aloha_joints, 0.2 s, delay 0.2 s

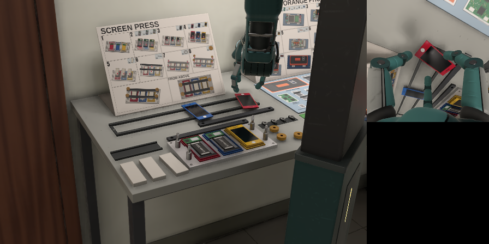R joints 67 24 76 21 -63 148, 310 -451 923, 3 -3 -100, -78 63 -4, 75, tips 0 -46 152, 40 23 152, -40 23 152. Torso joints 802. Base. Camera -327 1005 1596, 46 -76 -46, -85 -52 1
[1.171, 0.421, 1.326, 0.360, -1.102, 2.591, 0.51, 0.000, -0.046, 0.152, 0.040, 0.023, 0.152, -0.040, 0.023, 0.152, 0.802, 0.000, 0.000, 0.000]

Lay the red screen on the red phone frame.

[1.143, 0.435, 1.241, 0.213, -1.003, 2.807, 0.51, 0.000, -0.046, 0.152, 0.040, 0.024, 0.152, -0.040, 0.023, 0.152, 0.802, 0.000, 0.000, 0.000]
